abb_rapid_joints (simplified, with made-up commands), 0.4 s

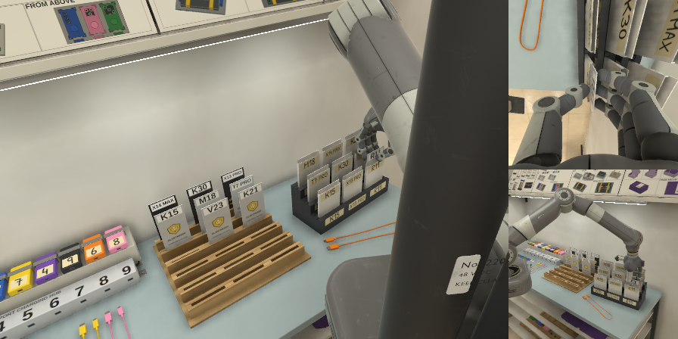R joints -15 54 -44 85 35 65 -97, 711 -122 175, 14 9 -99, 82 54 17, 9, tips 0 -18 176, 30 14 178, 0 14 179, -30 14 178. Torso joints 821. Camera -204 263 735, 85 2 -53, -5 -99 -11
MoveAbsJ [-14.8,54.3,-44.2,84.7,34.9,65.4,-97.1], v10, fine, tool0;
g_MoveTo 9.4;
Set_thumb [0.0,-18.3,175.6];
Set_index [30.3,14.4,177.5];
Set_middle [0.0,14.3,178.6];
Set_ring [-30.3,13.6,177.8];
Set_torso [820.9];

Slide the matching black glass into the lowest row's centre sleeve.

MoveAbsJ [-14.8,53.9,-44.3,84.6,34.4,65.8,-97.0], v20, fine, tool0;
g_MoveTo 13.2;
Set_thumb [0.0,-19.4,175.5];
Set_index [30.3,16.5,177.6];
Set_middle [0.0,17.6,178.6];
Set_ring [-30.3,17.3,177.8];
